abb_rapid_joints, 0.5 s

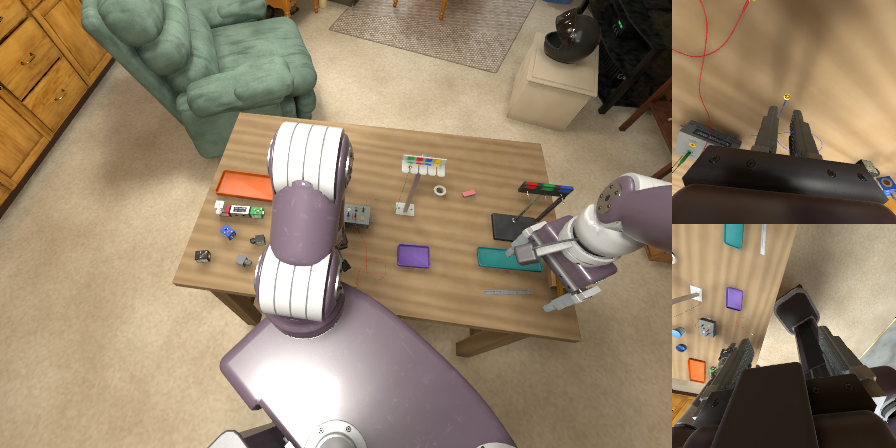R joints -23 10 8 118 0 44 47, 360 -61 459, 0 0 -100, -40 -91 0, 94. L joints 36 49 79 55 16 -11 10, 272 356 39, 7 11 -99, -88 48 -1, 20. Torso joints 933. Camera -12 47 990, 34 34 -88, 70 -71 0
T_ROB_R: MoveAbsJ [-23.1,10.2,7.8,117.7,-0.1,44.3,47.1], vmax, fine, tool0;
T_ROB_R: g_MoveTo 94.0;
T_ROB_L: MoveAbsJ [35.8,49.3,79.4,54.7,15.8,-10.8,10.1], vmax, fine, tool0;
T_ROB_L: g_MoveTo 19.9;
Set_torso [932.7];

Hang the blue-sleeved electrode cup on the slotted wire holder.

T_ROB_L: MoveAbsJ [36.7,56.1,76.5,50.2,11.5,-10.6,4.8], vmax, fine, tool0;
T_ROB_L: g_MoveTo 13.2;
